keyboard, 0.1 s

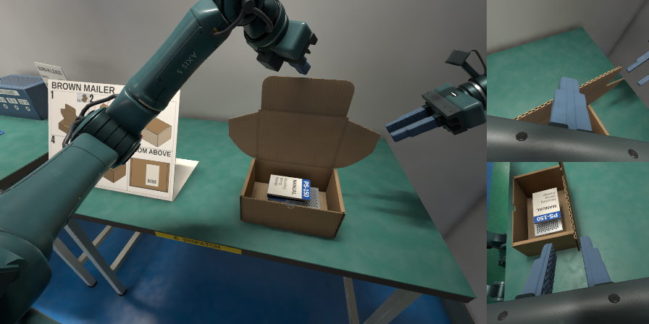R 333 230 417, -75 64 18, 22 -1 98, 30. L 122 111 471, 63 57 52, 63 2 -78, 0. Base. Head 20 37. Camera 452, 0 60 80, 100 0 0

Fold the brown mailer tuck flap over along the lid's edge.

L> d4 f1 w4
